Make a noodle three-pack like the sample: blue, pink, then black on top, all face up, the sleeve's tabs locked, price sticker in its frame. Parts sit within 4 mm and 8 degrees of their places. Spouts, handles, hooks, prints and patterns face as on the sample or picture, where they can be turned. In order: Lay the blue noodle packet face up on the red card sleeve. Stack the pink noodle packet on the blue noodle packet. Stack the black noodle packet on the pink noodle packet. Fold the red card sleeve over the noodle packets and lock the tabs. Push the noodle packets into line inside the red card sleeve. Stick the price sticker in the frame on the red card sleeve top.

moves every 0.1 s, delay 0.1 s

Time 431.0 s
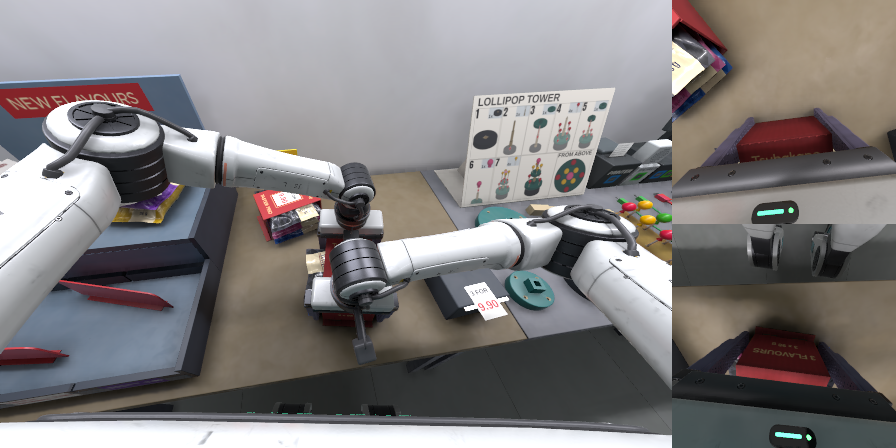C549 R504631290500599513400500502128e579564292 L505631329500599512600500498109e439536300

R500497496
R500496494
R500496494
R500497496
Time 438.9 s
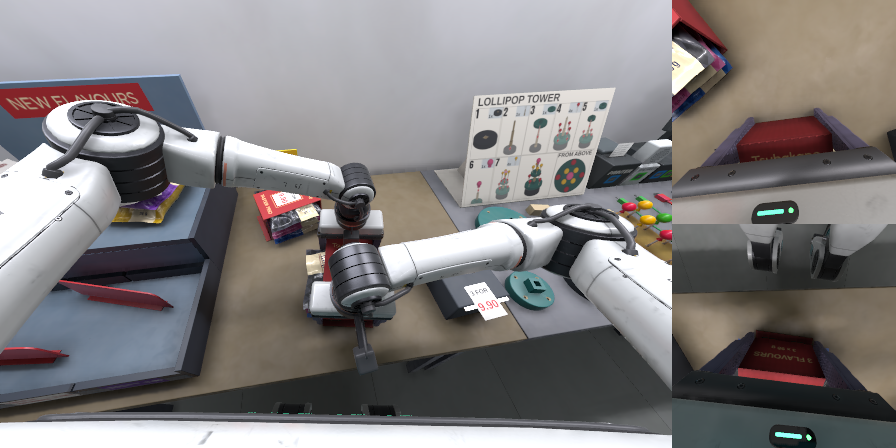C549 R504629287500599513400500502109e578564292 L505631329500599512600500498109e439536300

R500506500
R500506500
R500507500
hold
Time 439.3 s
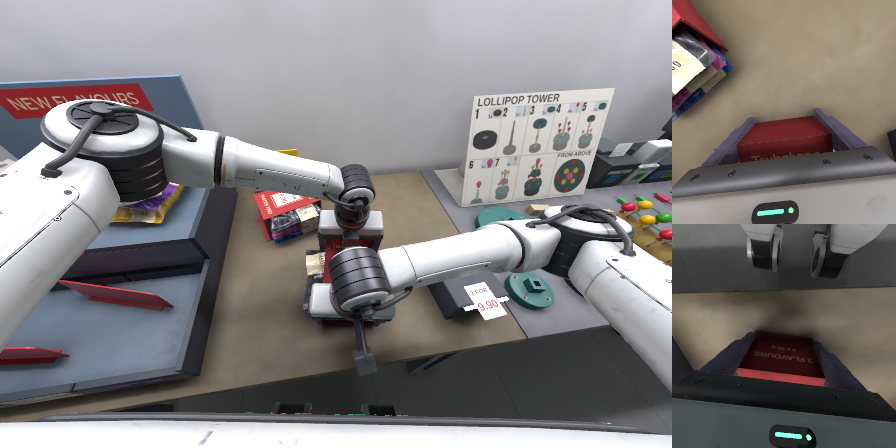C549 R504630287500599514400500502109e578564292 L505631329500599513600500498109e439536300

hold
hold
hold
hold
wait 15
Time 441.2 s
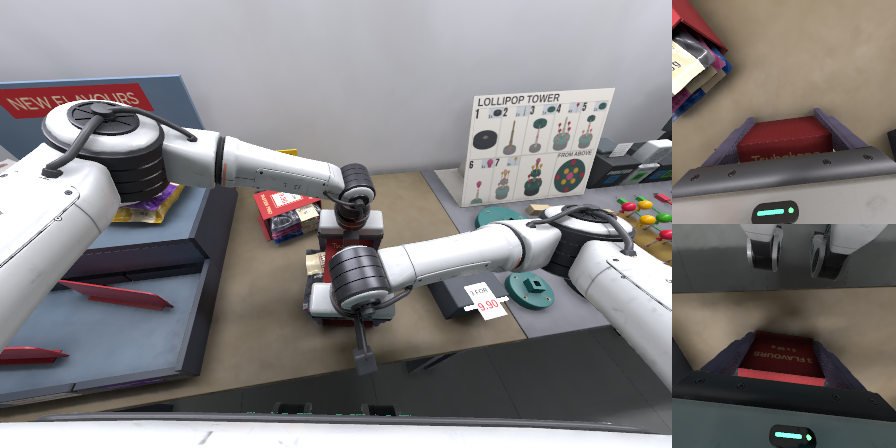C549 R504630288500599514400500502109e578564292 L505631329500599513600500498109e439536300

hold
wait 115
L500500500500500500519
hold
hold
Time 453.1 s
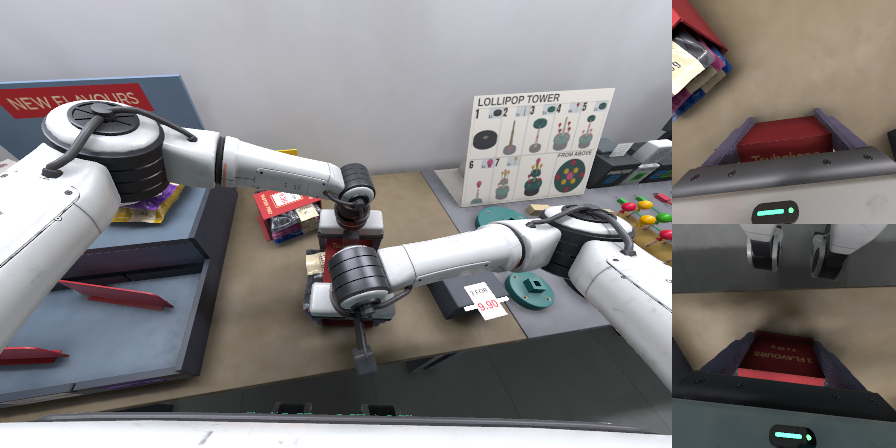C549 R504630288500599514400500502109e578564292 L505631329500599513600500498109e439536300

hold
hold
hold
hold
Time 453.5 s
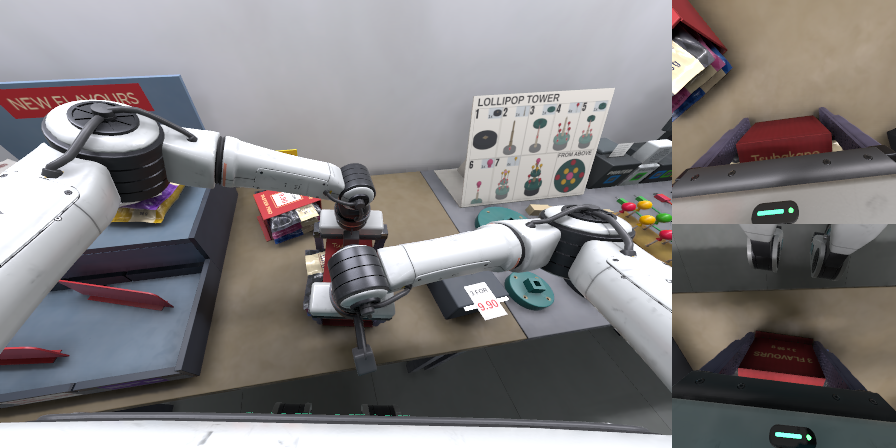C549 R504630288500599514400500502109e578564293 L505631329500599513600500498128e439536300

hold
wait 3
L500500503
L501499508498501499500
L501491511
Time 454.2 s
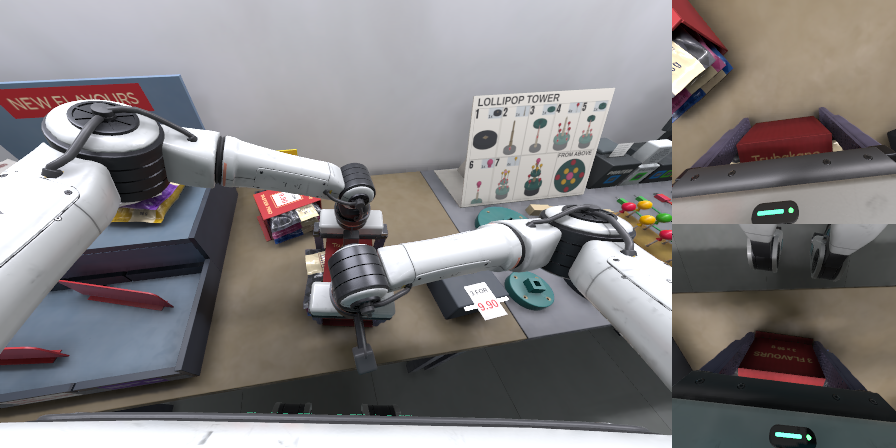C549 R504630288500599513400500502109e578564292 L505631330500599513600500498128e439536300

L500481511498500500500
L500467508
L500454503
L491452496
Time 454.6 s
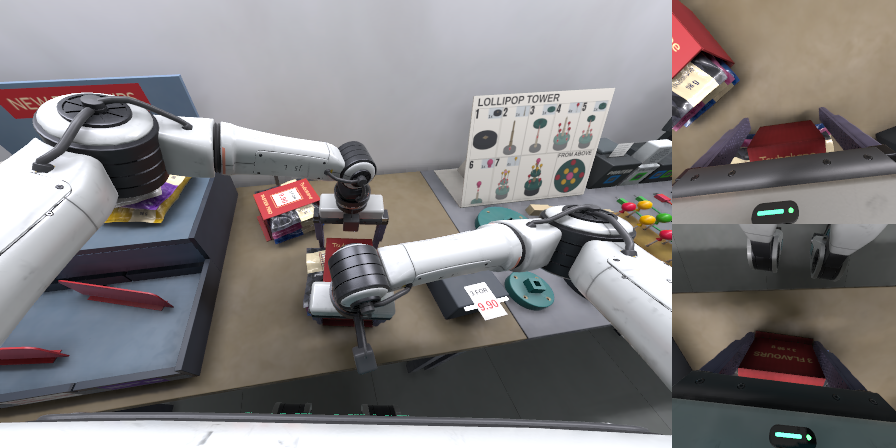C549 R504630288500599513400500502109e578564292 L505623334501600510600499497128e439533300

L479458490
L464473486
L451490481
L444501479500500500500e445491485
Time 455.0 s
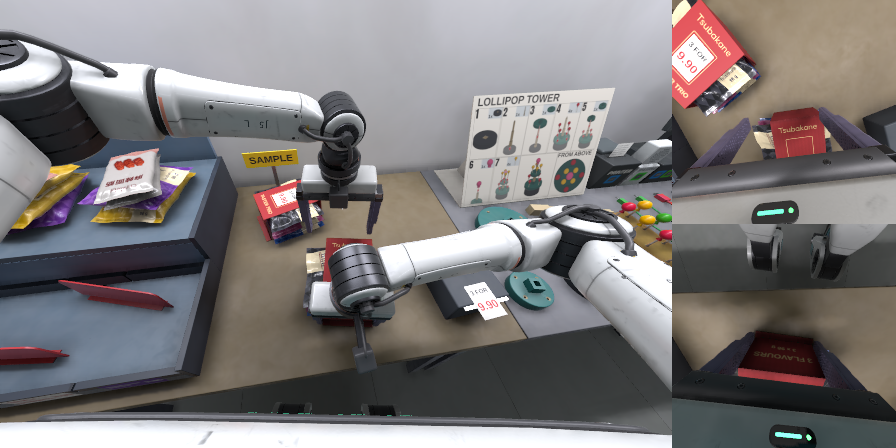C549 R504630288500599513400500502109e578564293 L497605330501599510600499497128e427522298

L442503478e445493480
L442504478e446497476
L443505478500500501500
L454515481
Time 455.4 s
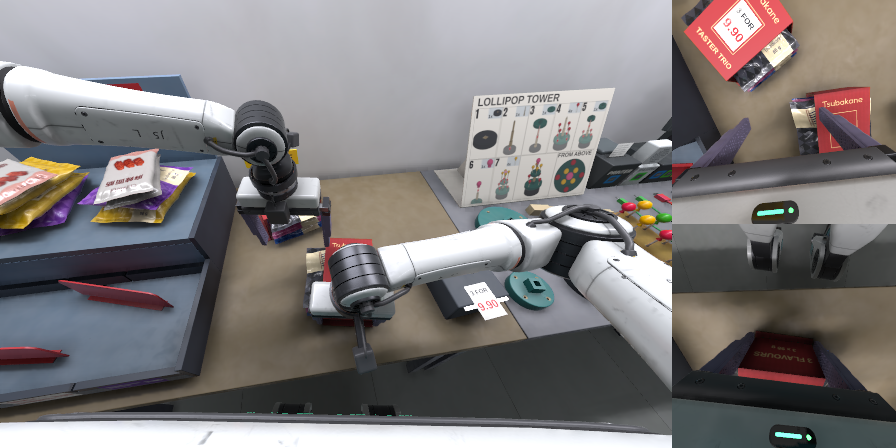C549 R504630288500599513400500502109e578564292 L472605320502599511600499497128e402519289

L470530485
L484541489
L494544492
L500541494
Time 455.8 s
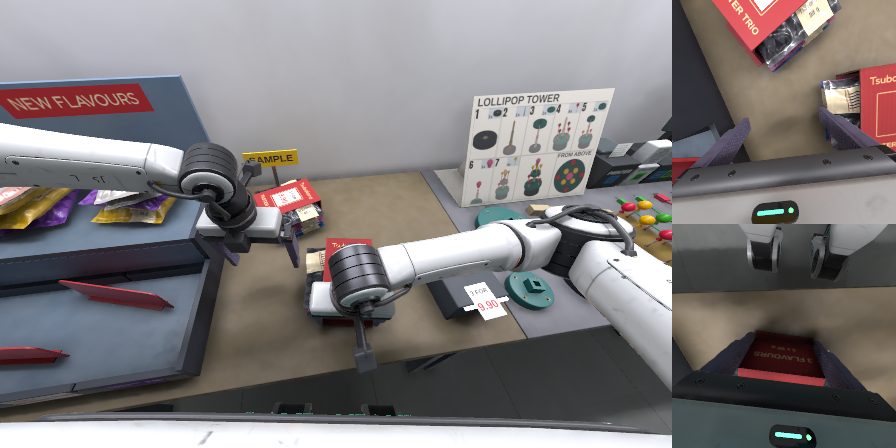C549 R504630288500599513400500502109e578564292 L457616313501599512600499497128e389525282

L504536496e509516509
L509525497e512509510
L513511499
L514502500
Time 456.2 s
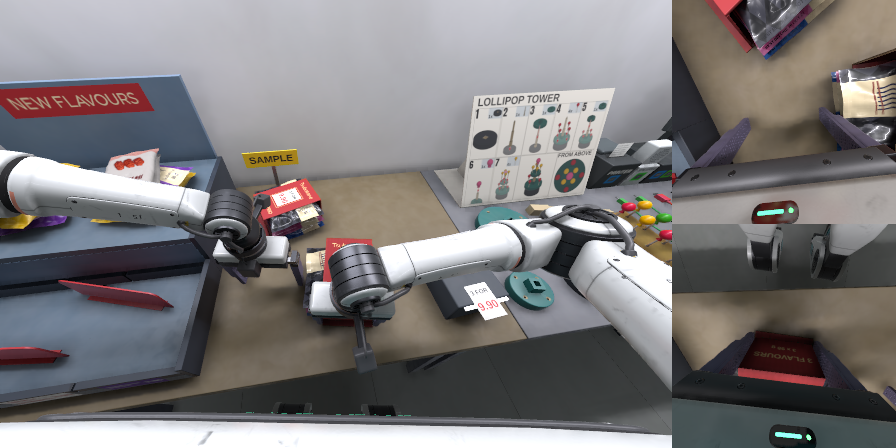C549 R504630288500599513400500502109e578564292 L459632311500599511600500497128e393532286

L512500500
L510499500
L509500500
L506500500
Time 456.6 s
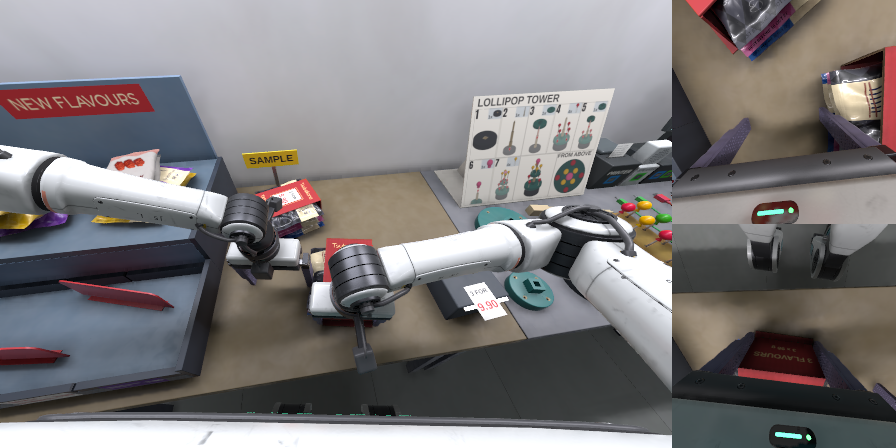C549 R504630288500599513400500502109e578564292 L464632311500599511600500497128e398533289

hold
L499500500
L496500501
L493500501
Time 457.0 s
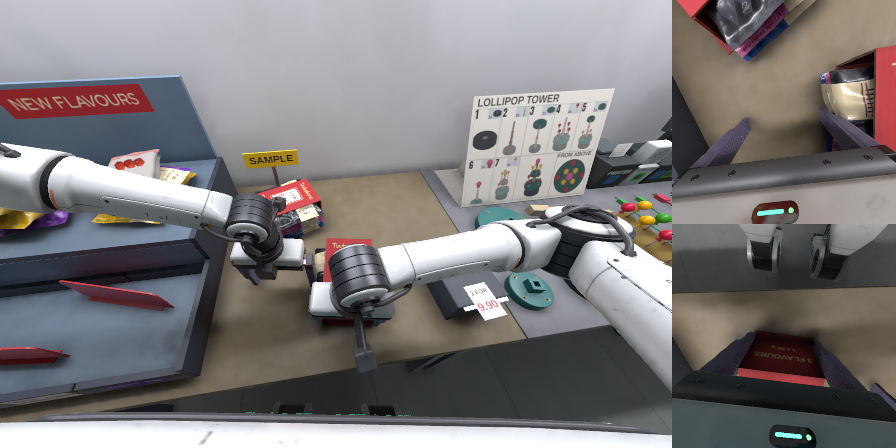C549 R504630288500599513400500502109e578564292 L466632310500599511600500497128e398533289

L489501500
L488501501
L491500501
L495500500
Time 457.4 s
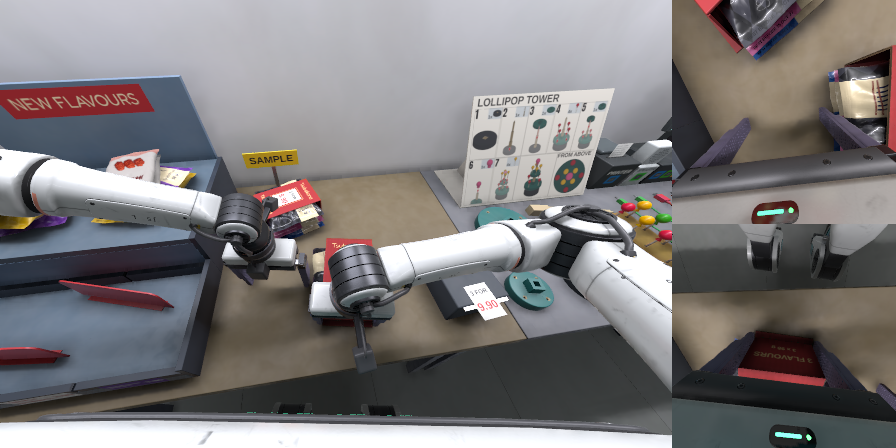C549 R504630288500599513400500502109e578564292 L462632311501599511600500497128e395533287

hold
hold
hold
hold
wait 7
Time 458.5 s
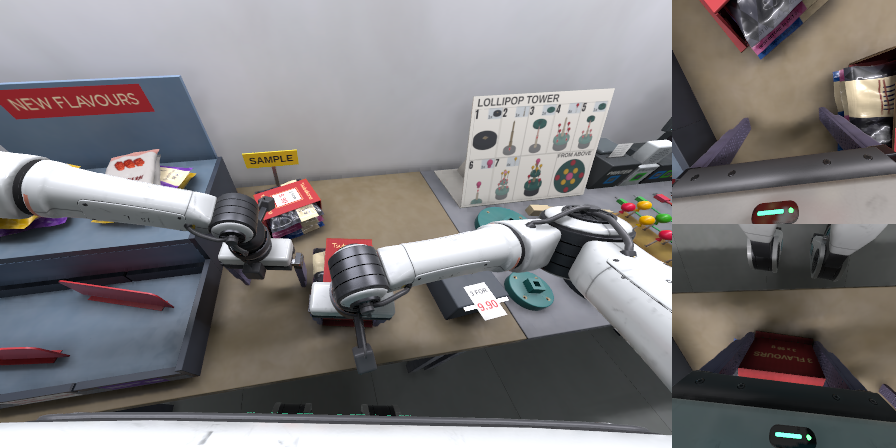C549 R504630288500599513400500502109e578564292 L460632310501599511600500497128e394533286

hold
hold
hold
hold
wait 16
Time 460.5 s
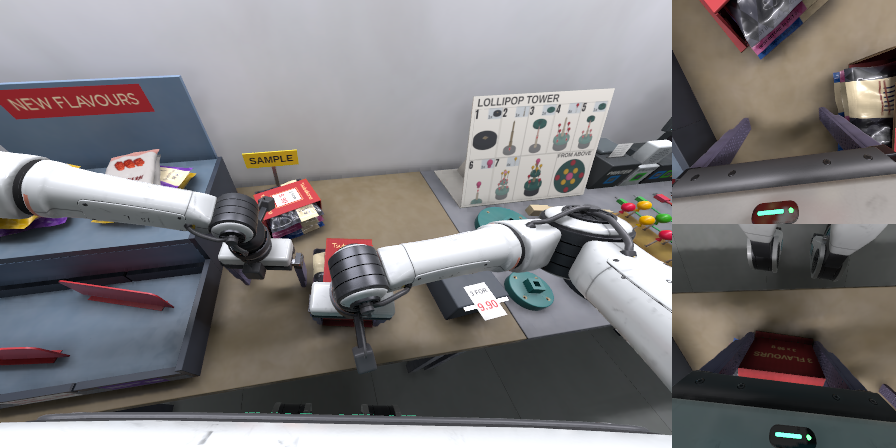C549 R504630288500599513400500502109e578564292 L460632310501599511600500497128e394533286

hold
hold
hold
hold
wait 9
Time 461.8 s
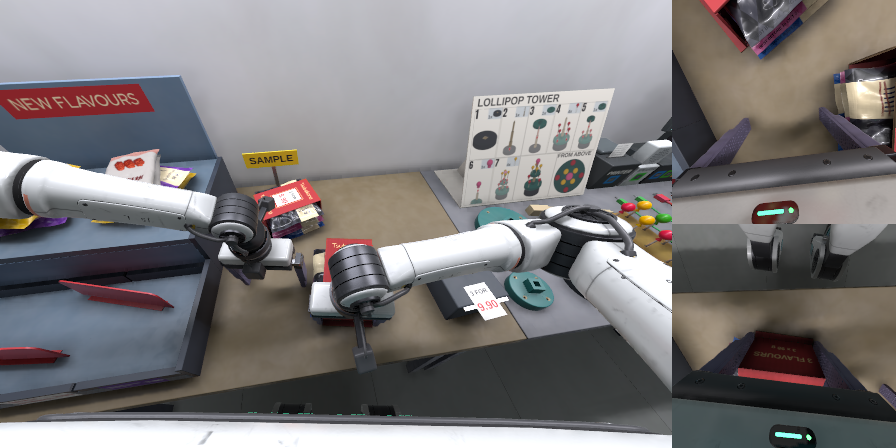C549 R504630288500599513400500502109e578564292 L460632310501599511600500497128e394533286

L500495501
L499489501
L497478501
L496468501499500500500
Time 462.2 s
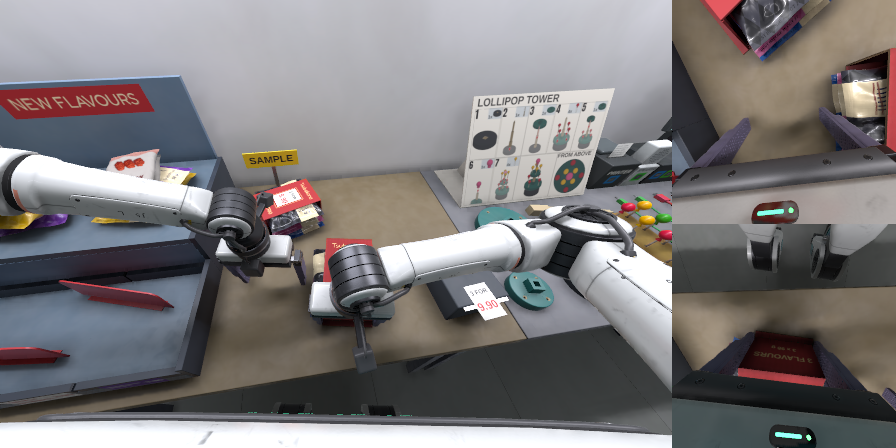C549 R504630288500599513400500502109e578564292 L460628311501599511600500497128e393532286

L497458501e492477490
L500455503e497475492
L516463511
L534476520499499501500
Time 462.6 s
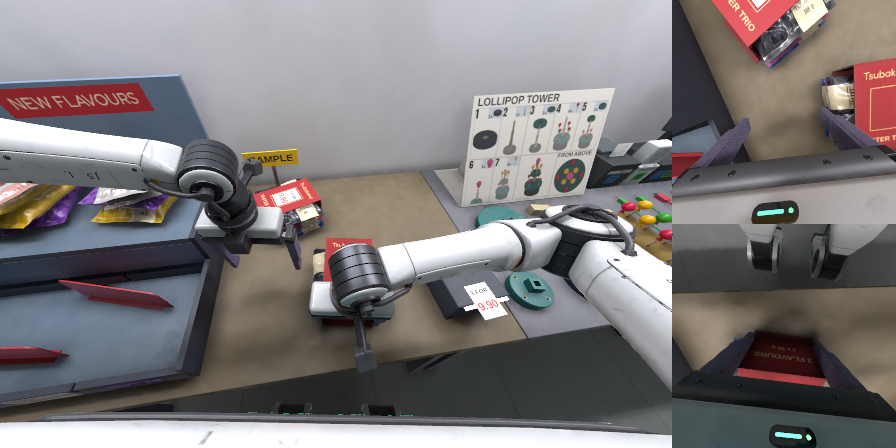C549 R504630288500599513400500502109e578564293 L460610312501599511600499497128e390523282

L546489525498500501500
L552497527
L553500528
L553501528
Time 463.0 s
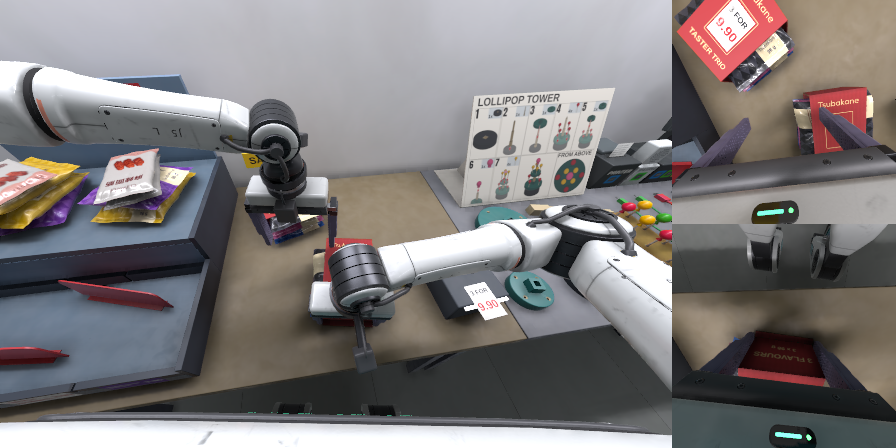C549 R504630288500599513400500502109e578564292 L481605323500600509600501497128e408520292

L552503528500500499500e555506513
L549507526e553509509
L535523519
L519540511
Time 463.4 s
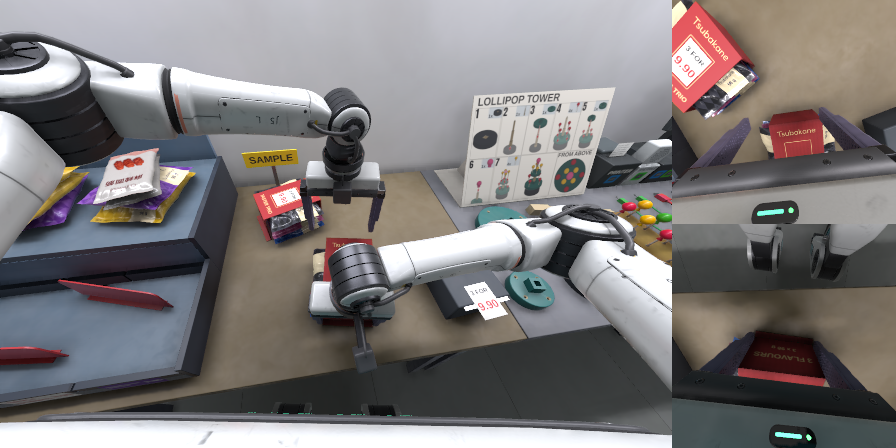C549 R504630288500599513400500502109e578564292 L502607334500600508600500497128e433523299

L507548505
L501547501
L499536496
L499523492
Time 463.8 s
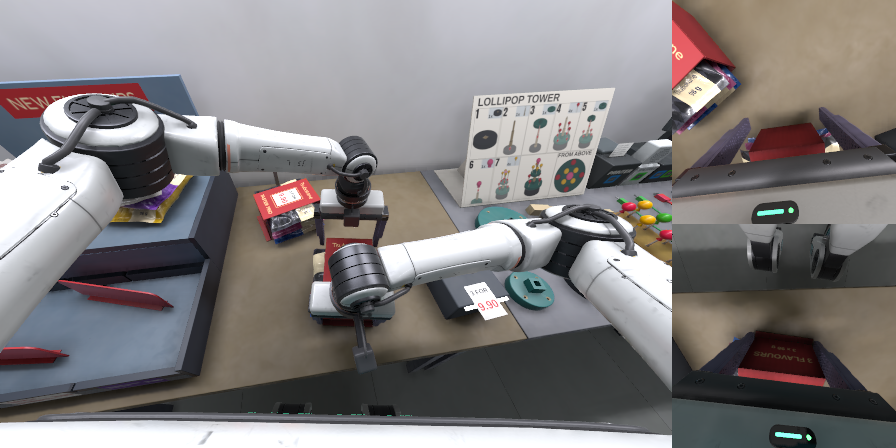C549 R504630288500599513400500502109e578564292 L505626335500600508600500497128e440535300

L500512491
L499507491
L499503495
L500501498500500500496
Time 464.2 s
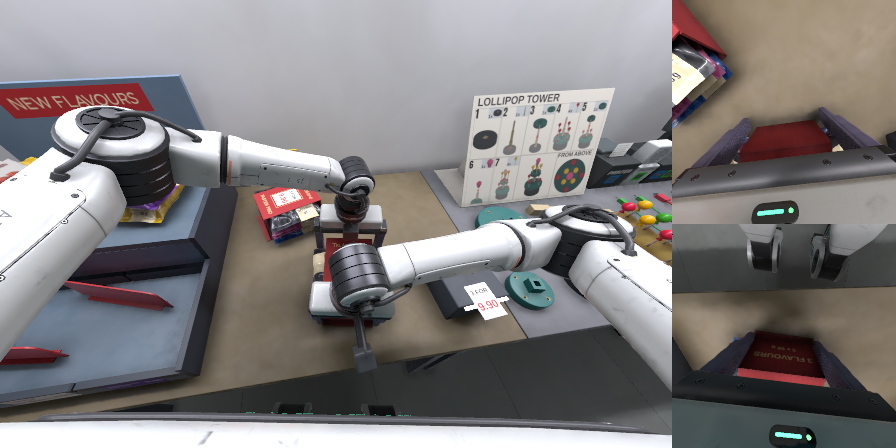C549 R504630288500599513400500502109e578564292 L505631331501600509600500497128e440537300

hold
hold
hold
hold
L500500501499500500496
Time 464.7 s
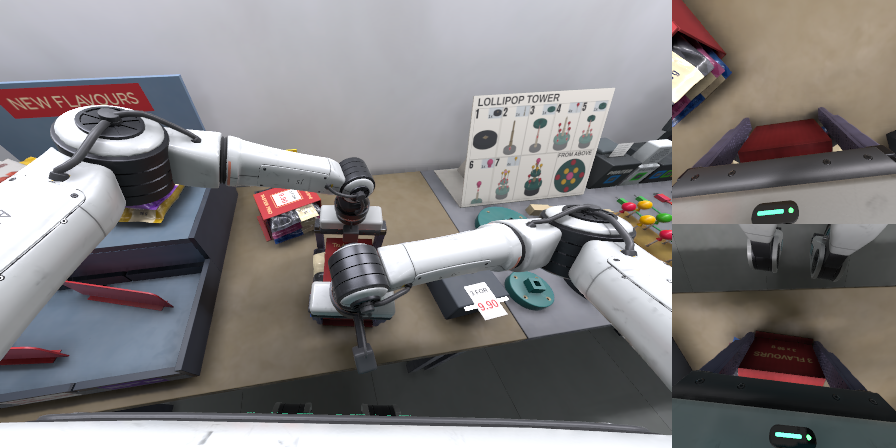C549 R504630288500599513400500502109e578564292 L505631331500600509600500497125e439537300

hold
L500500500500500500496
hold
L499501501500500500496
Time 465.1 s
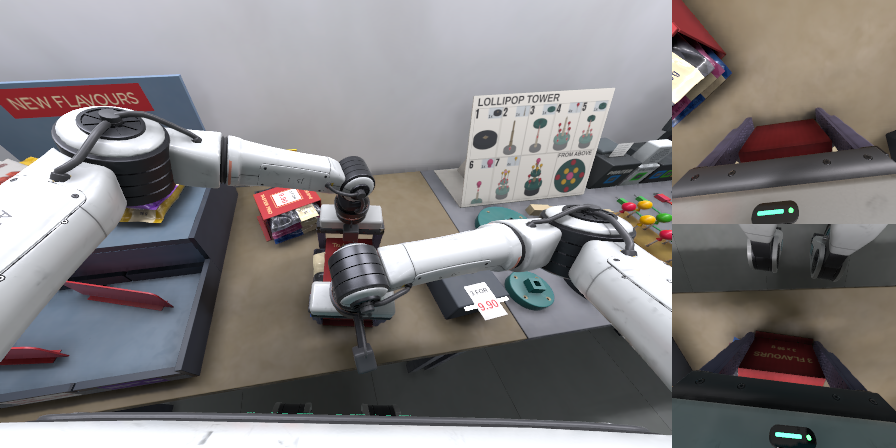C549 R504630288500599513400500502109e578564292 L505631331500600508600500497116e439537300

hold
L500501500500499500496
L500500500
L500500500500500500496
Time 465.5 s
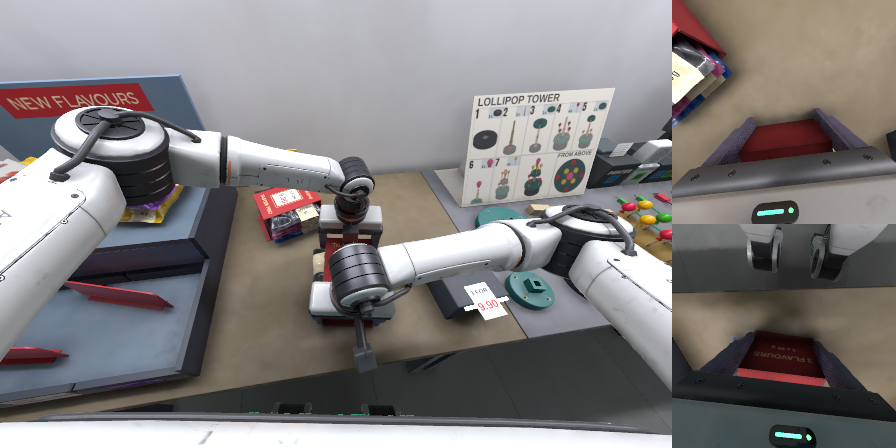C549 R504630288500599513400500502109e578564292 L505631331500600509600500497109e439537300

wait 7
R501505500
R501503499500500500519
hold
hold
hold
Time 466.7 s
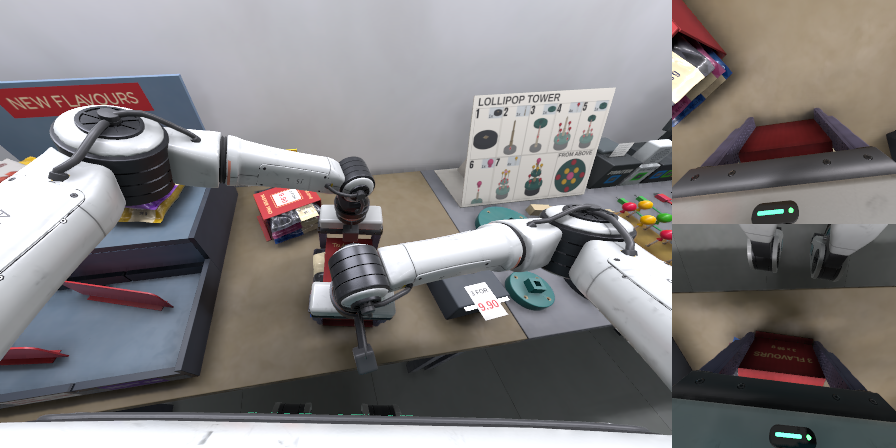C549 R504630287500599513400500502109e578564292 L505631331501600509600500497109e439537300

R500500501
hold
R500500500
R502501497
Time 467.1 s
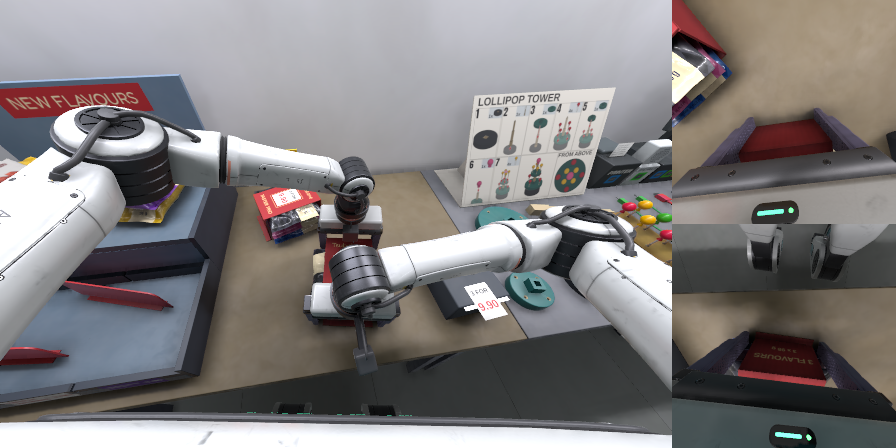C549 R504630287500599513400500502128e578564292 L505631331501600508600500497109e439537300

R503502495
R502502499
R499501504
R497500507
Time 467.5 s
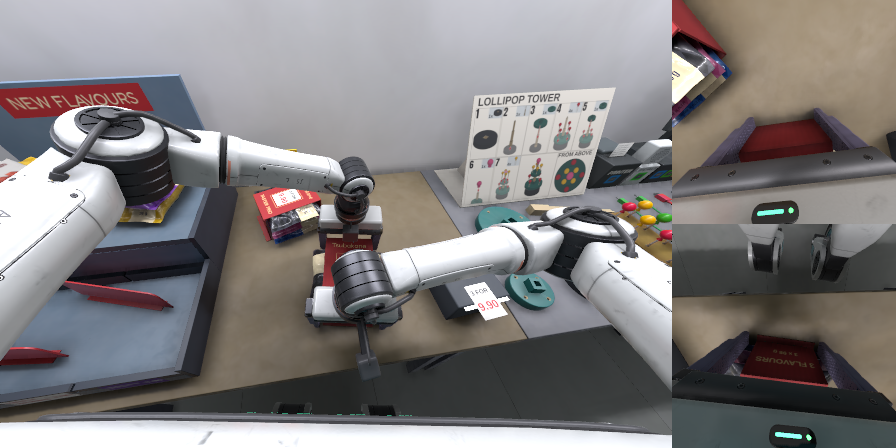C549 R505631286500599513400500502128e579564292 L505631331500600508600500497109e439537300

R495500508
R495501508
R496501506
R498500503
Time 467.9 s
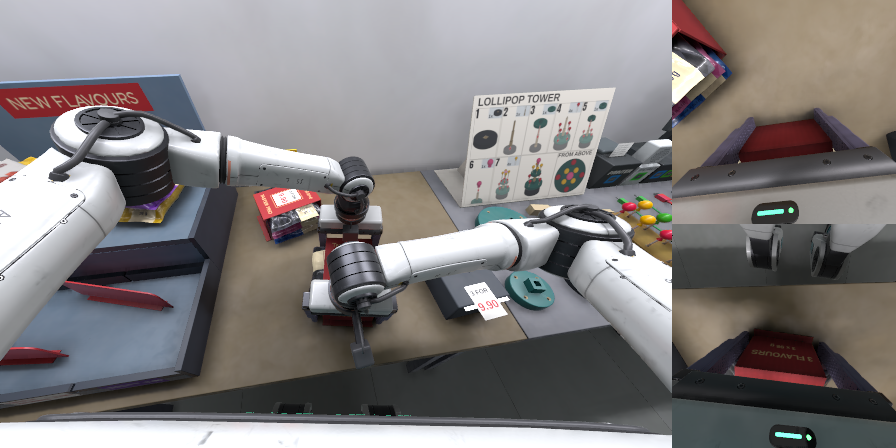C549 R503631289500599513400500502128e577564292 L505631331501600508600500497109e439537300

hold
R500500501
R500500500
R501500496
R501499491
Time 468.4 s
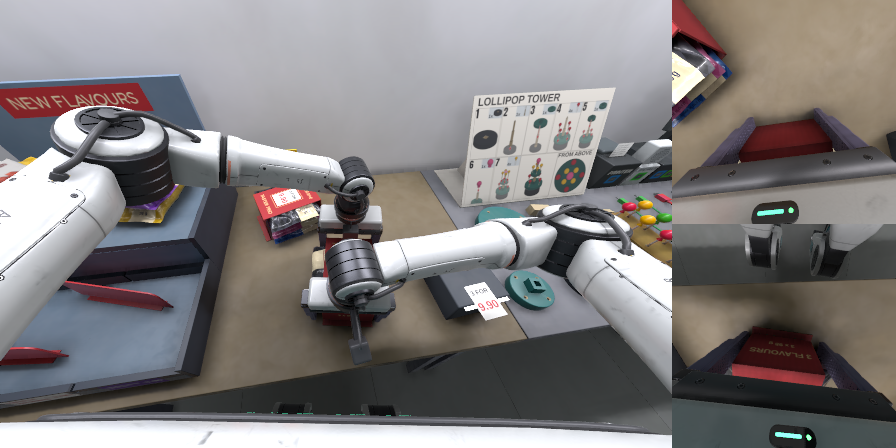C549 R503631290500599513400500502128e577564292 L505631331501600508600500497109e439537300

R502499489
R502499489
R501499493
hold
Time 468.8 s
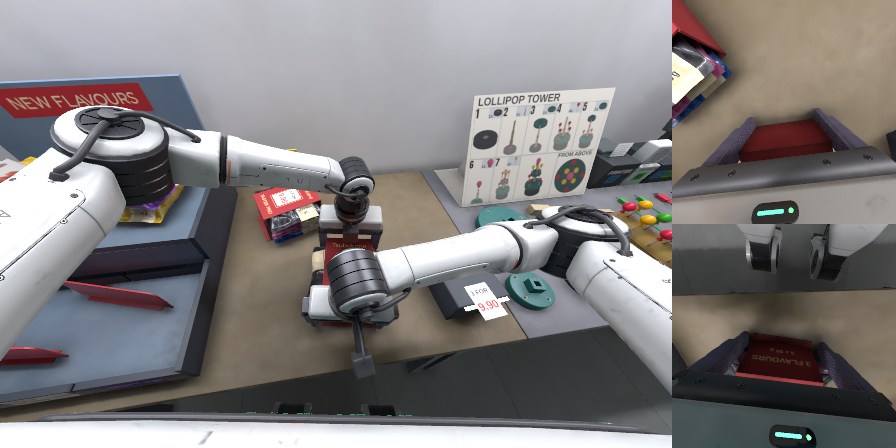C549 R504631286500599513400499502128e577564292 L505631331501600508600500497109e439537300

hold
hold
hold
hold
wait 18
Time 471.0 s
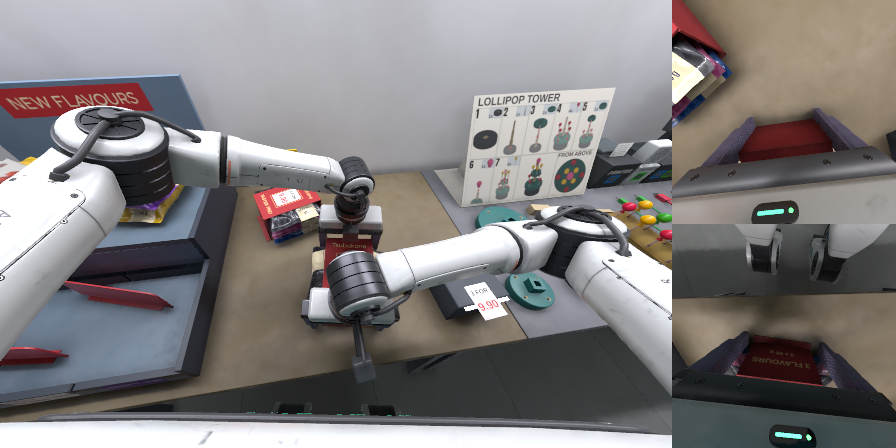C549 R503630285500599513400500502128e577564292 L505631331501600508600500497109e439537300

hold
hold
hold
hold
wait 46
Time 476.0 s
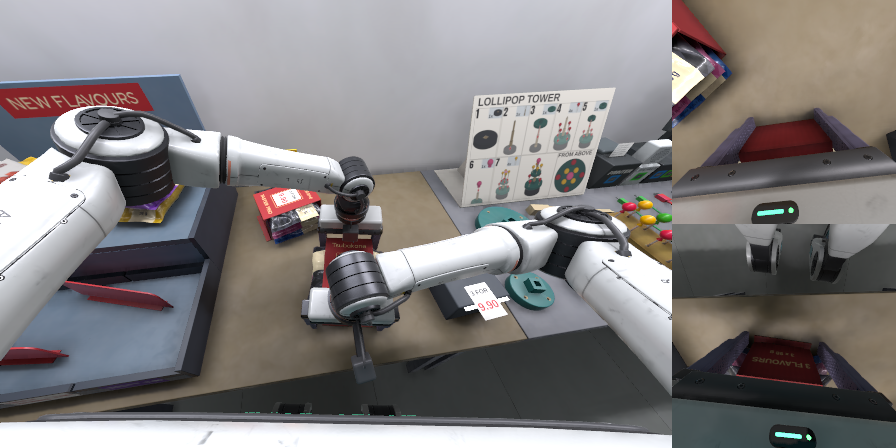C549 R503630285500599513400500502128e577564292 L505631331501600508600500497109e439537300

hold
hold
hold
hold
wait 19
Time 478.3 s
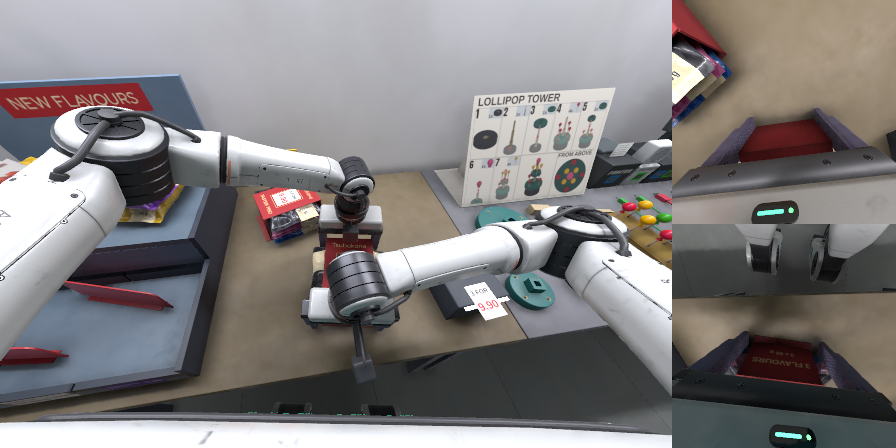C549 R503630285500599513400500502128e577564292 L505631331501600508600500497109e439537300

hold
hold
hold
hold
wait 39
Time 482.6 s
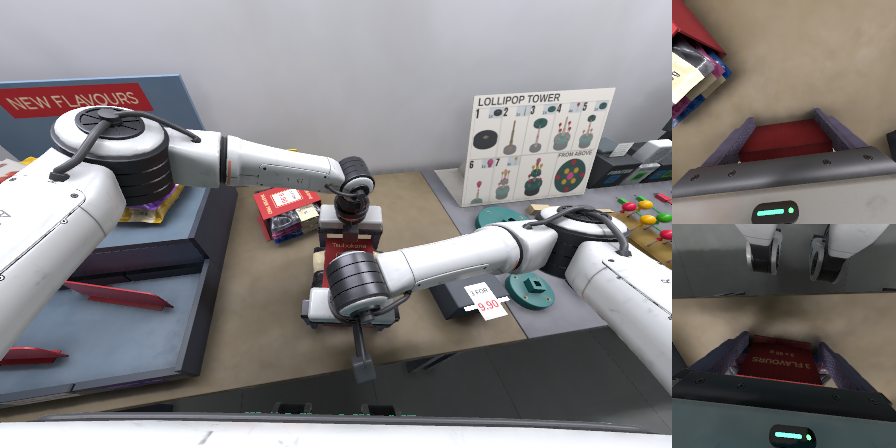C549 R503630285500599513400500502128e577564292 L505631331501600508600500497109e439537300

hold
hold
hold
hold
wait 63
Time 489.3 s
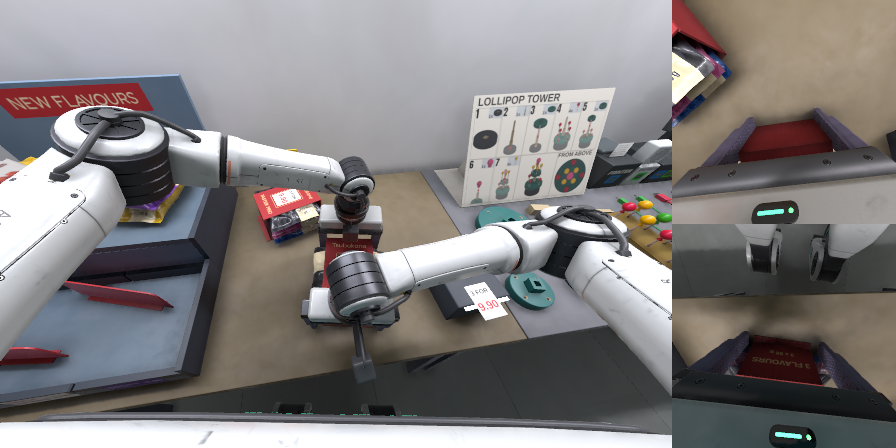C549 R503630285500599513400500502128e577564292 L505631331501600508600500497109e439537300

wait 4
R500499500
R501495499
R501490499
R500481498
R500471498500501499500
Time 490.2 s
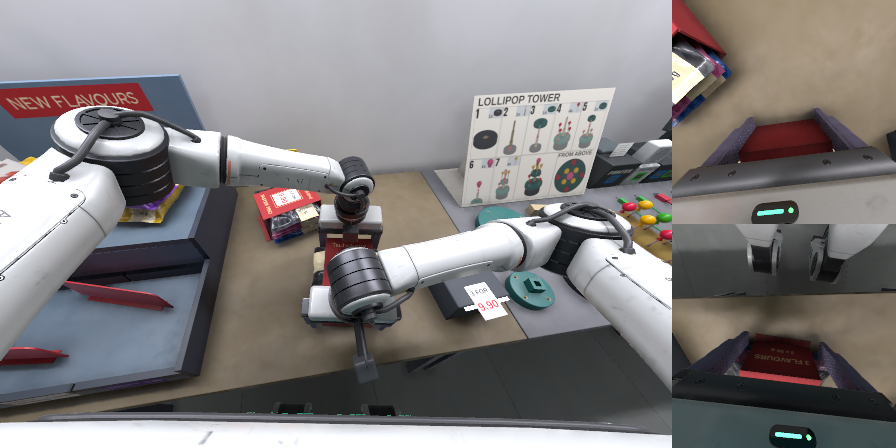C549 R504628285500599513400500502128e577563293 L505631331500600508600500497109e439537300

R501461499e495477508
R504456501500499500500e501466508
R515460504501497500500e516458504
R529468507501495500500e534460495
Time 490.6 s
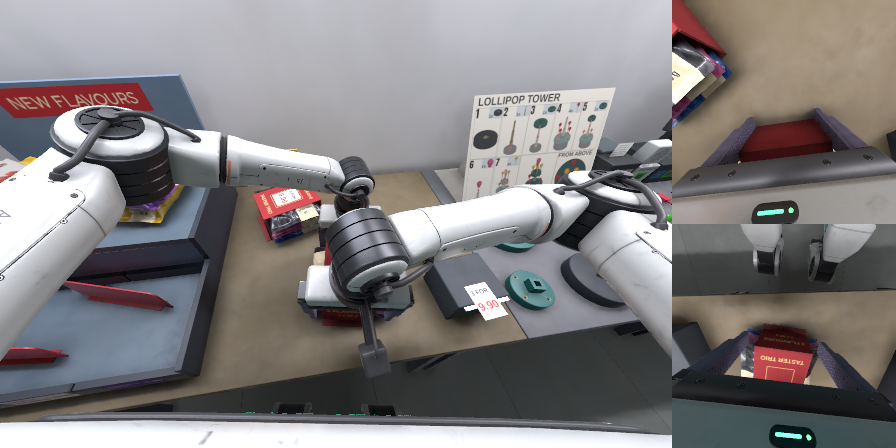C549 R505610285500599514400500502128e576553296 L505631331500600508600500497109e439537300

R540478510502492500500
R546486512502491500500
R548490513502491500500
R547491513503491500500
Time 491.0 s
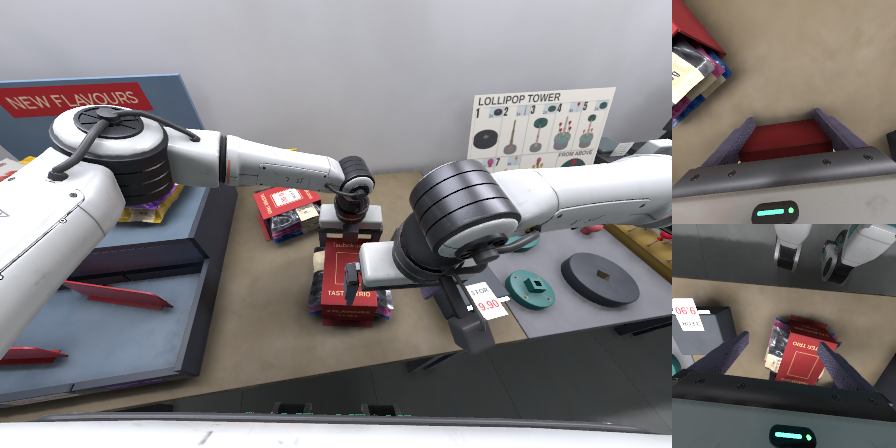C549 R523600290498599517401499490128e596541290 L505631331500600508600500497109e439537300

R541493511503492499500
R532494508502494499500
R521496506501496499500
R513497504501497500500
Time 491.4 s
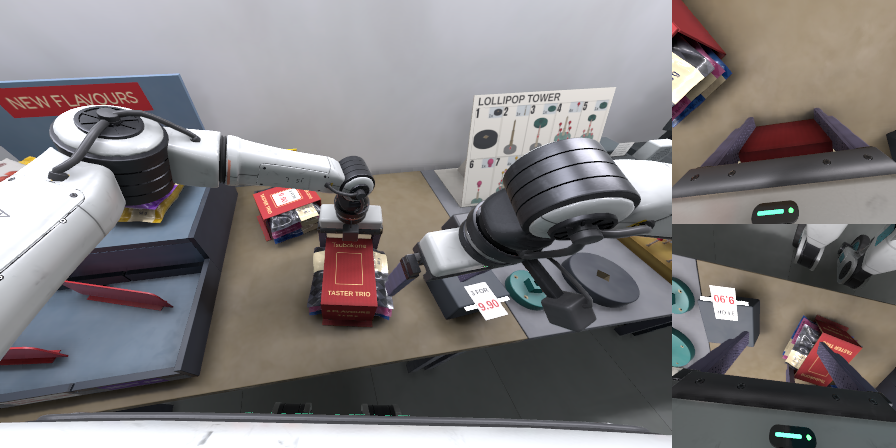C549 R540597294495598520402500479128e616540274 L505631331501600508600500497109e439537300

R506499502
R502500500
R500500500
hold
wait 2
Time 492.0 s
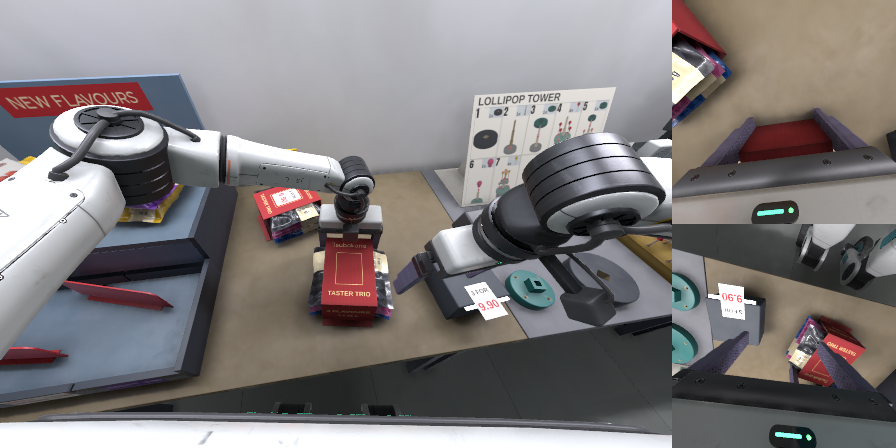C549 R542597295495598520403500477128e619540270 L505631331501600508600500497109e439537300

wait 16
R500500500500501500460
R498502500500502500460
R497505499500504501460
R496507499499505501460
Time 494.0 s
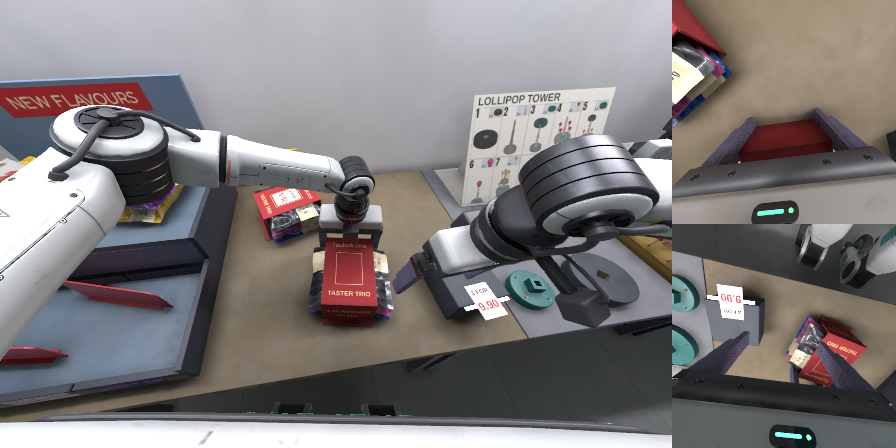C549 R541597295495598521402500479115e619540271 L505631331501600508600500497109e439537300

R495507499499506502460
R494507499500506502460
R494507499500506502460
R495507499500507502460
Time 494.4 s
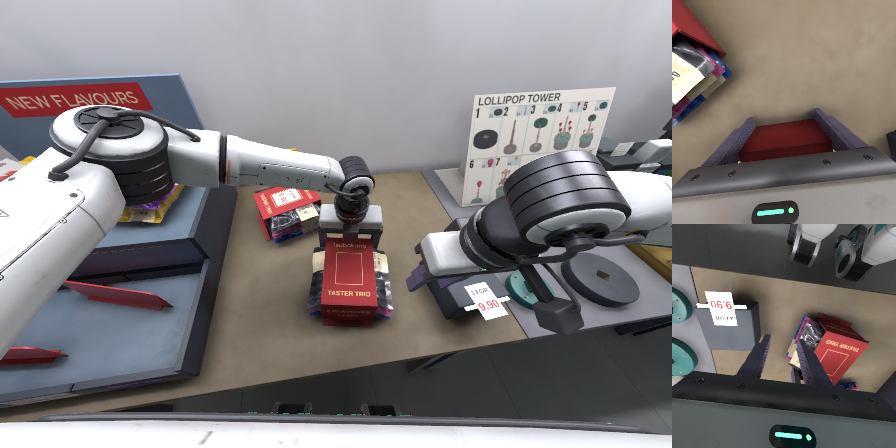C549 R539601294494598520401497488039e617542272 L505631331500600508600500497109e439537300

R495508499500507502469
R494509498500507502500
R494511499500507502500
R494519500500505502500
